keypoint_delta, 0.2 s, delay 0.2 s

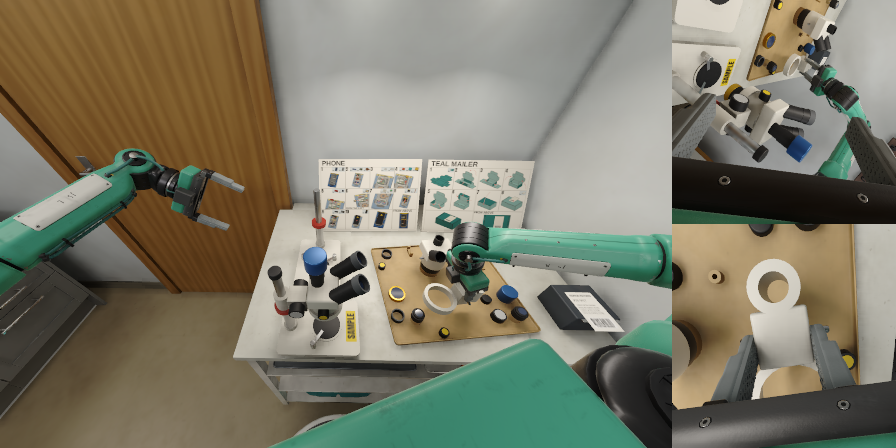R 360 566 342, 30 95 2, 15 -2 -99, 44. L -270 360 451, 86 50 -3, 49 -83 25, 110. Base. Camera 687, 0 68 74, 100 0 0

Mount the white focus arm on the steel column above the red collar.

R475441511471504493496502526 L500500500 B500500500
